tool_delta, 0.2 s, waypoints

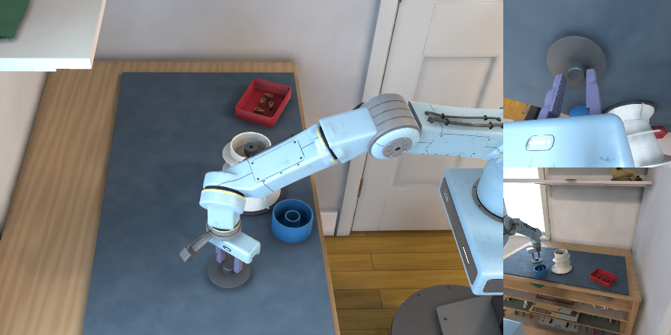R -18 1107 889, 0 100 0, -82 0 57, 33. Base. Camera 1158, 3 69 72, 100 -4 0

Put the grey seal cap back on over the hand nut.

R500498510500500500500 B500500500
